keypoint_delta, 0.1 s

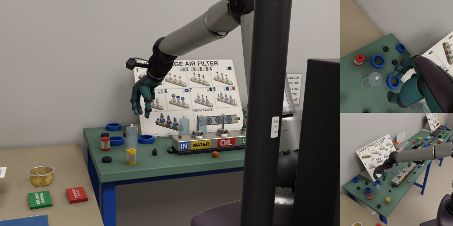R -84 284 1191, 0 100 0, -56 0 83, 38, tips 15 21 124, 24 73 125, 7 73 125, -10 40 66, -21 39 59. Base. Camera 409, 0 23 97, 100 -2 0

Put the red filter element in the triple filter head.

R418518486501500497496500504t500500500i500500500m500500500r500500500l500500500 B500500500
